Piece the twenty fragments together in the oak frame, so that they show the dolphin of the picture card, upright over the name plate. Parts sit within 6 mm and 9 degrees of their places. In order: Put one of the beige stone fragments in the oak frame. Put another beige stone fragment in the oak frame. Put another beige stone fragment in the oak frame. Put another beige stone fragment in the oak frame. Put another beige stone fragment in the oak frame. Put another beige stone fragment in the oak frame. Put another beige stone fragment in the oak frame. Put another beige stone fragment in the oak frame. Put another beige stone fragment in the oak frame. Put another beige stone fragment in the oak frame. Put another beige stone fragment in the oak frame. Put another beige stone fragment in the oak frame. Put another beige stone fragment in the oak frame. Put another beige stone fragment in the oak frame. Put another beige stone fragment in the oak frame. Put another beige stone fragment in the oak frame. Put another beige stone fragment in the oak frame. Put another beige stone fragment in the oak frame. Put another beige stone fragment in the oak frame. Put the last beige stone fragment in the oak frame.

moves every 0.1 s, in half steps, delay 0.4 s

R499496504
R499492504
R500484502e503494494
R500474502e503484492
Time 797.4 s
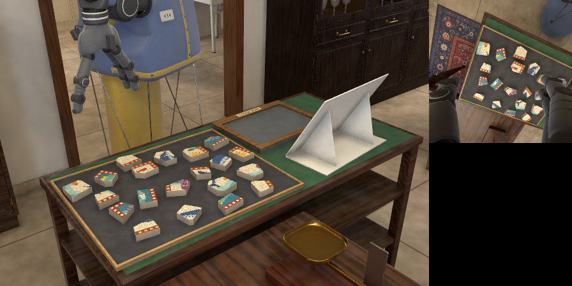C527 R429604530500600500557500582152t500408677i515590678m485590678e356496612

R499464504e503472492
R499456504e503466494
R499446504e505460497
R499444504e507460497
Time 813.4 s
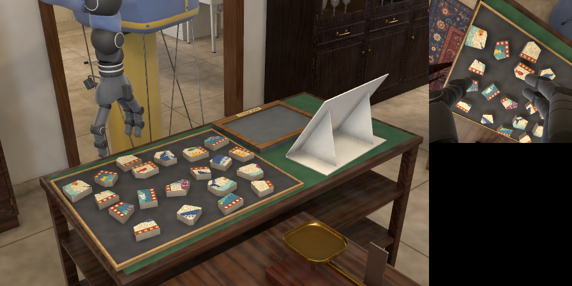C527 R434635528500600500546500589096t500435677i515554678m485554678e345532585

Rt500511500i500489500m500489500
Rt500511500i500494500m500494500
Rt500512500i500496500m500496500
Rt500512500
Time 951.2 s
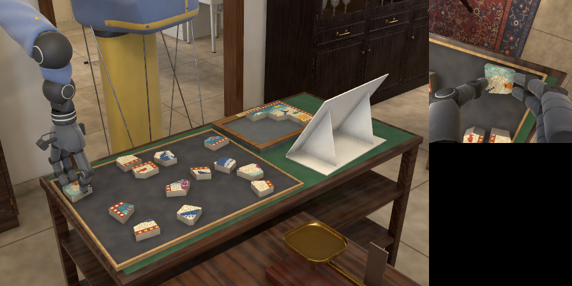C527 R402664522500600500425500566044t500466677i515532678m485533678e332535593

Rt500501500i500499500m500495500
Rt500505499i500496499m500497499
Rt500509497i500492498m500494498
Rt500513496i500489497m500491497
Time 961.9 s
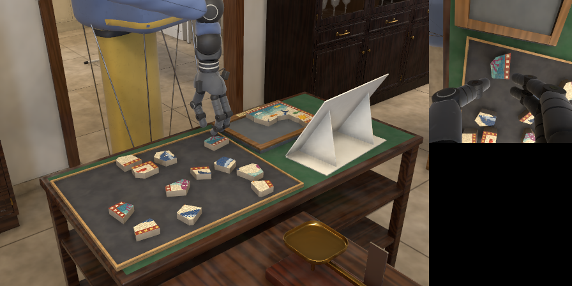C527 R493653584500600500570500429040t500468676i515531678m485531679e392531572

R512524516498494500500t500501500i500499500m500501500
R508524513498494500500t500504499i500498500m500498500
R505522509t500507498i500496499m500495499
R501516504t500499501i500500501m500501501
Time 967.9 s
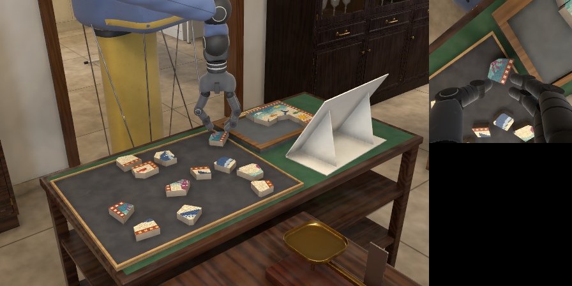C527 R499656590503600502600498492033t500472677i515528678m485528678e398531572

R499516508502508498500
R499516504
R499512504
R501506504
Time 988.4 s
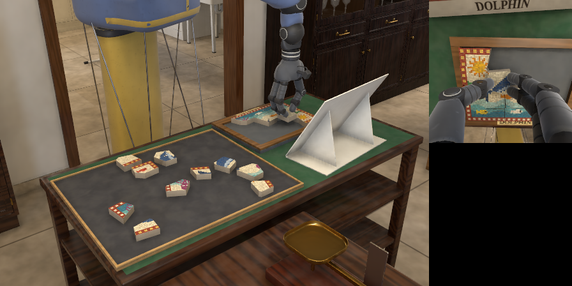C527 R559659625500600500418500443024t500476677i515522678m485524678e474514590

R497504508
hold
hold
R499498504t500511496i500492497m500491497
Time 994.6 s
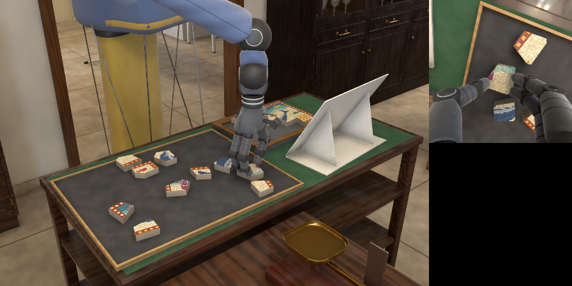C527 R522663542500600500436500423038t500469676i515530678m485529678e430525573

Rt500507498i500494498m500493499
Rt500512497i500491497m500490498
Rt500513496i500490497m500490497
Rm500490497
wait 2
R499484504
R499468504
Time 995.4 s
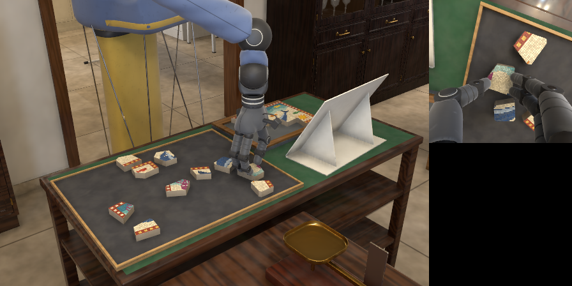C527 R522663542500600500436500423036t500470677i515528678m485529678e430525573

R501454508500508500500
R500448516500516500500
R502456527500528500500
R502468537500540500500
R505484547500552502500
R506492555500562500500e506512501
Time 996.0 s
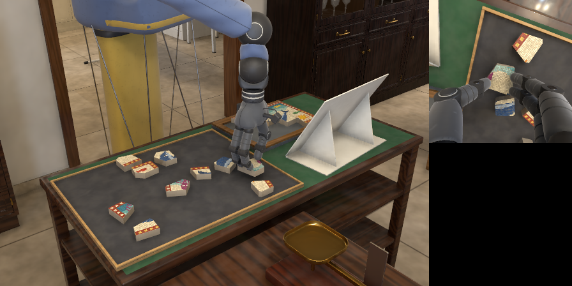C527 R522657543500600500433500426036t500470677i515528678m485528678e428522573

R507498560500568500500
R505496559500568500500
R505496559502568500500
R505496559502568500500
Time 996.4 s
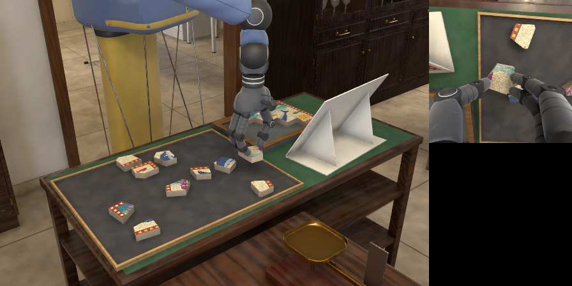C527 R523652551500600500412500452036t500470677i515528678m485528678e426522573

R505496557500566500500
R505496559500566500500e510512502
R505496559500568500500
R505496559500568500500
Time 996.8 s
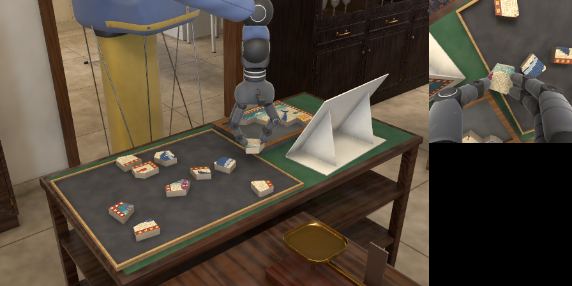C527 R525652563500600500400500502036t500470677i515528678m485528678e425526573

R505498559500568500500
R507496560500568500500
R505498559502568500500
R505496559502566500500e514510502
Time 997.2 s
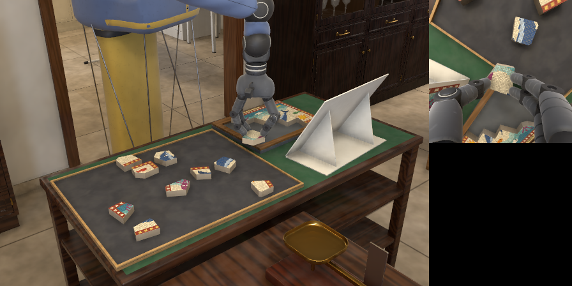C527 R527652576500600500414500551036t500470677i515528678m485528678e426528573

R505496559500566500500
R507494560500568500500
R505496559500568500500
R505498557500566500500e528484504
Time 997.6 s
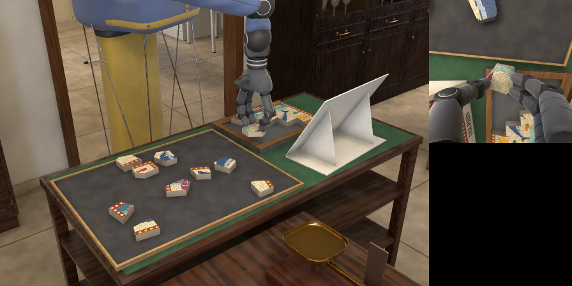C527 R528652588500600500450500587036t500470677i515528678m485528678e428532573

R507500560502568500500
R507500560500566500500
R502508553500560500500
R503508545502552500500
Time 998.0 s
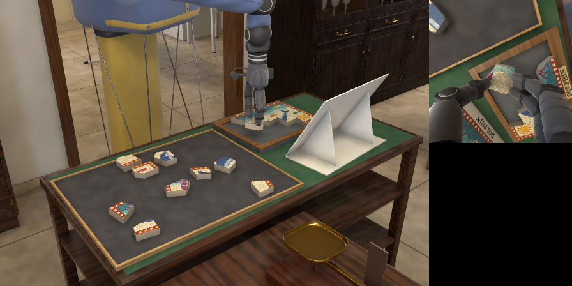C527 R530652600500600500499500600036t500470677i515528678m485528678e432532574

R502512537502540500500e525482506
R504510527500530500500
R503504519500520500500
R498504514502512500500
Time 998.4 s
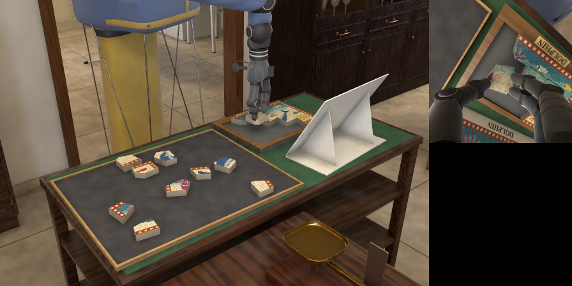C527 R532653612500600500545500589036t500470677i515528678m485528678e437535575

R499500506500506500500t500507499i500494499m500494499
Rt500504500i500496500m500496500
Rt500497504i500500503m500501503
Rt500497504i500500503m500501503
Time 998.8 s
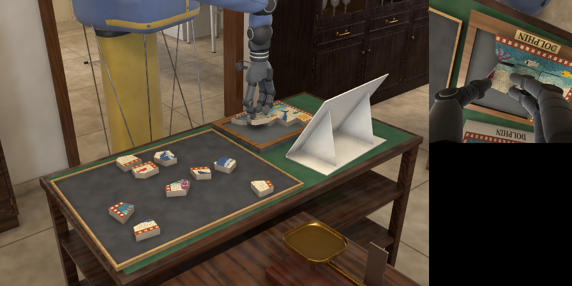C527 R532656617500600500562500578019t500480673i515521676m485521676e441533576

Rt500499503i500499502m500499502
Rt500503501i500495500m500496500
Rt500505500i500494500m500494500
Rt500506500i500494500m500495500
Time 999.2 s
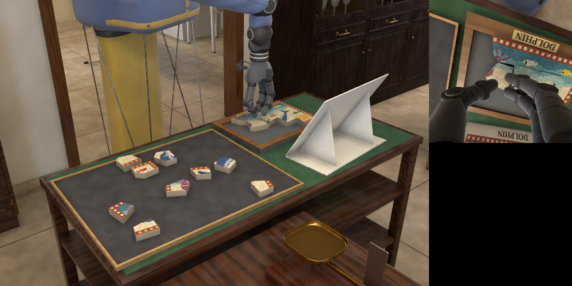C527 R532656617500600500564500577014t500482675i515518677m485519677e441533576

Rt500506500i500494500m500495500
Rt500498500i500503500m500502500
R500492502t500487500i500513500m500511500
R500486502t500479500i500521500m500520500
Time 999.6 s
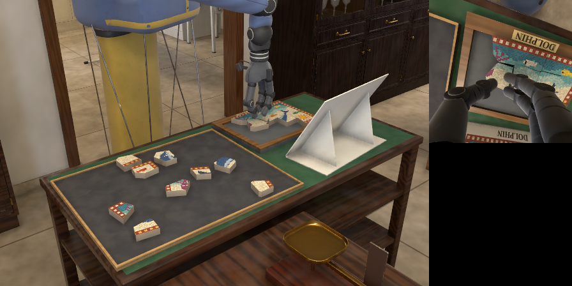C527 R532656617500600500564500577007t500484677i515514678m485515678e441533576

R502480500t500480500i500521500m500520500
R507478497
R516482490
R523486483
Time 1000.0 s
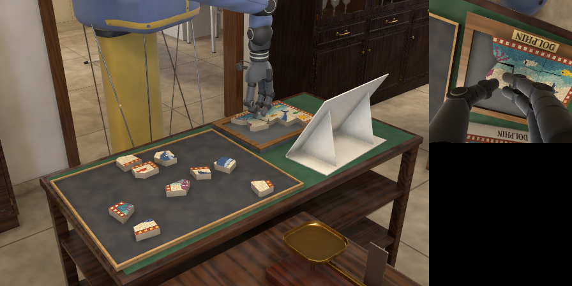C527 R532655617500600500564500577016t500480677i515518678m485518678e441532576

R523492483
R518498487
R509500493
hold
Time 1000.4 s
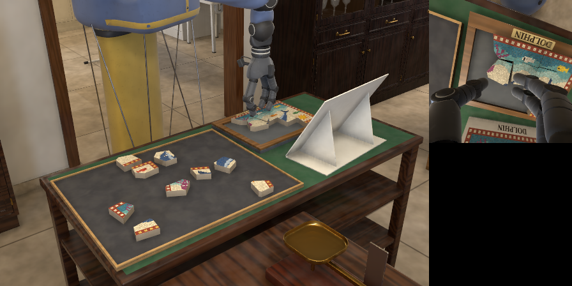C527 R535652615500600500564500577049t500464677i515535678m485535678e442531576

hold
R500498502500504498500
R502500500500510498500
R504504501501516496500
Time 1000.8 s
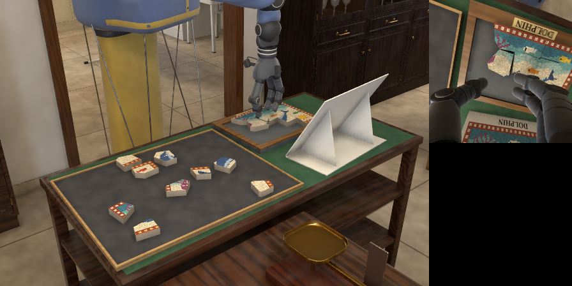C527 R538652612500600500564500577050t500463677i515536678m485535678e443531576

R506504499503522492500
R506504499505526493500e475512492
R506506499505530491500
R506506499505530491500
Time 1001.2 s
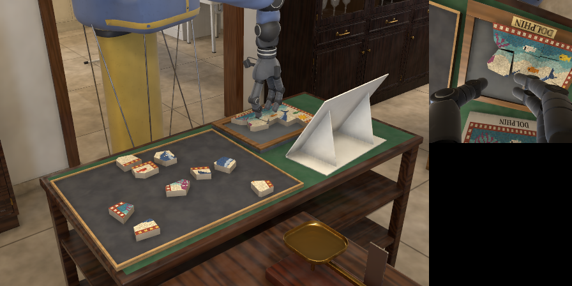C527 R539652612501600501567499574050t500463677i515536678m485535678e442532576

R509504497507530491500
R507510497507528493500
R506512499505524495500
R504510501503518494500
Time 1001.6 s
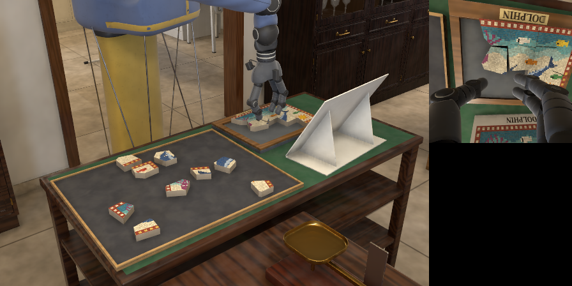C527 R540654611507600503581492558050t500463677i515536678m485535678e437535575

R502508500503512496500
R500516502e496510501
R499522504e504512503
R499522504e504514503
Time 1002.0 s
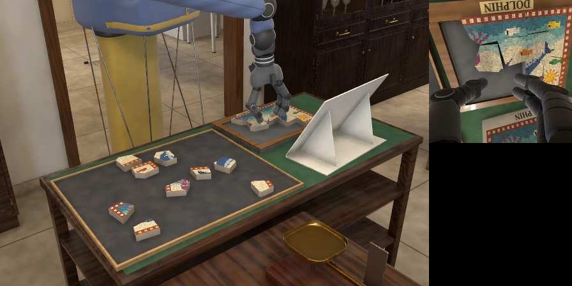C527 R542657610513599506590486541050t500463677i515536678m485535678e433539574

R498520502e496512499
R500508500
R498506502
R499500506
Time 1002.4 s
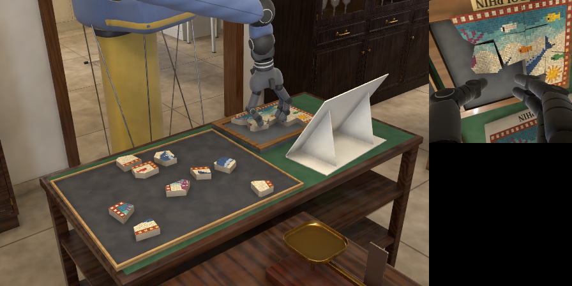C527 R542661610514599506592485537050t500463677i515536678m485535678e433541574

R497498510
R498496510
R501496508
R503496509
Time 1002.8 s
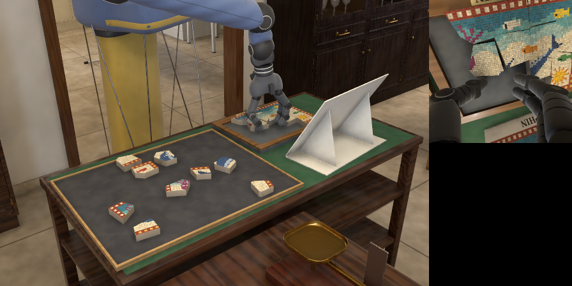C527 R542664610514599506591485537050t500463677i515536678m485535678e433542574

R505498509
hold
R503496507
R501496506
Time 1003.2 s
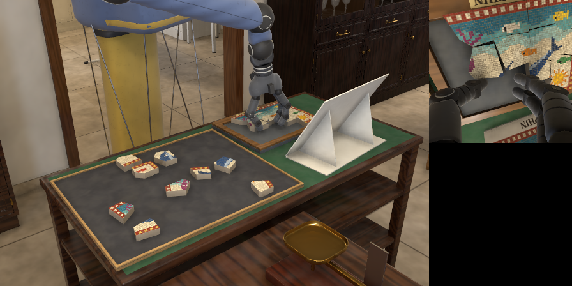C527 R542664611514599506591485538050t500463677i515536678m485535678e434542574

R501496506t500500499
hold
hold
R502496500
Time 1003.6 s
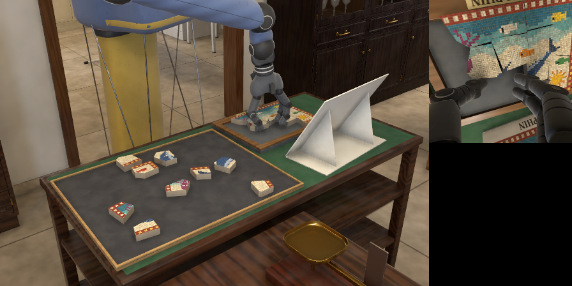C527 R543664612514599506591485538050t500463677i515536678m485535678e435542575

R502494498t500499500
hold
Rt500500501
hold
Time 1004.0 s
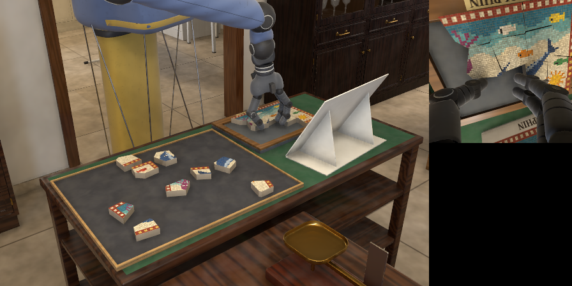C527 R543664612514599506591485538050t500463676i515536678m485535678e435542575

hold
R500484502
R498470500
R491462491500502502500
R481460479499504504500t500501500i500499500m500499500
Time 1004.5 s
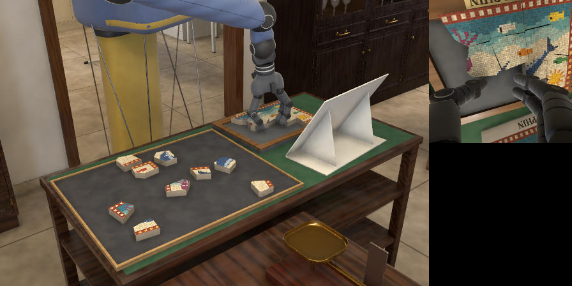C527 R543663612514599506591485537050t500463677i515536678m485535678e435542575

R465466462497506508500t500504499i500496499m500497499
R454476446496510512500t500502500i500497500m500498500e475478494
R440486428496514514500t500505499i500496499m500497499e463480492
R428494414496516512500t500500501i500499500m500499500e451488490
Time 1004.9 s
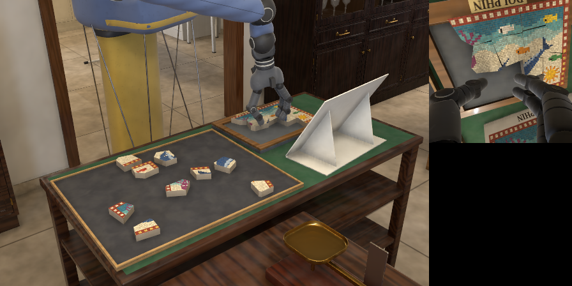C527 R541657609513599506592486536050t500463677i515536678m485535678e432539574

R421496409496516512500t500499500i500501500e443496491
R419494405494516511500i500501500e444488494
R419502409497516508500
R421496407497516504500
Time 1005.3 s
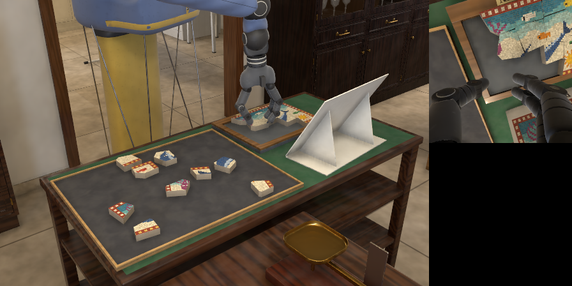C527 R528654594505600503596494527042t500467676i515532678m485533678e423535572

R419498407498516502500
R421496409498516502500e429500499
R421496409500518502500e435494504
R421496407500518500500
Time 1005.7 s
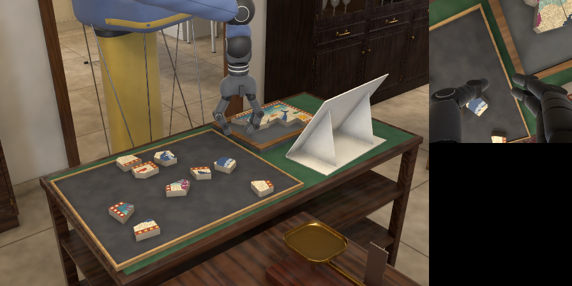C527 R510654573500600501599499515045t500465677i515533678m485533678e407533571

R423496407498516500500
R421498409498516502500
R421494407498516500500e453498505
R421496407498516500500
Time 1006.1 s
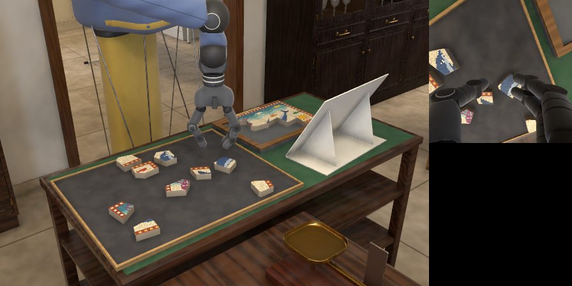C527 R492653553500600501600500503045t500465677i515533678m485533678e391532572

R421496407498516502500
R419496409498518502500
R421496409498518500500
R419496407498516500500e488502502
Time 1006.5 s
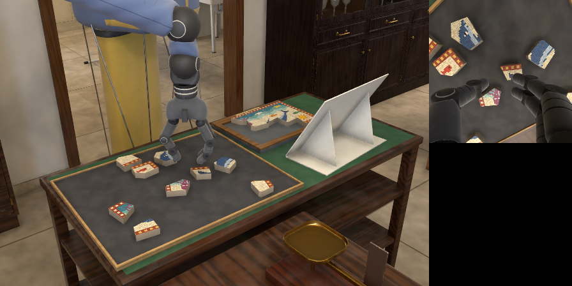C527 R474654532501600501600499490045t500465677i515533678m485533678e380533574

R421494407498516502500
R423492409498516502500
R430494418498514500500
R438494428498514500500e518506499
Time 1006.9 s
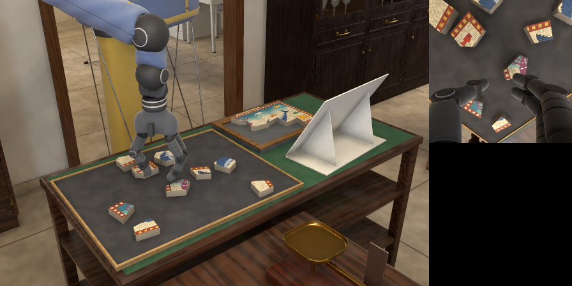C527 R456654512501600501597500478045t500465677i515533678m485533678e374533575

R454492446498510502500e527502496
R465492462498506502500e525502498
R479492477498504502500
R486492486498504502500
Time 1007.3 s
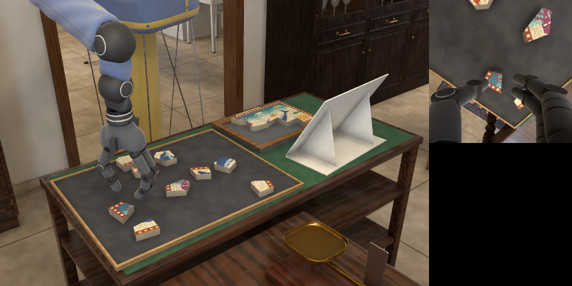C527 R440653494501600501594500467045t500465677i515533678m485533678e374534575

hold
hold
hold
hold
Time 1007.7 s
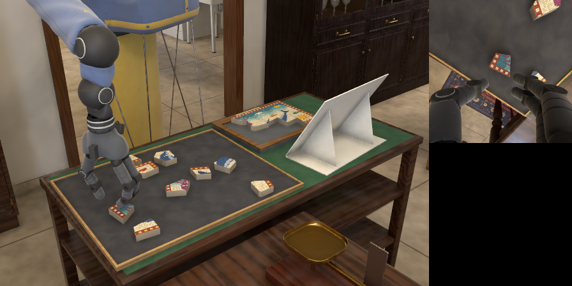C527 R434653487500600501593500463045t500465677i515533678m485533678e376533575

R502504510t500502500i500499500
R505514521t500506499i500496500m500497500
R508520529t500502500i500499500m500499500
R509522534t500506498i500495499m500495499
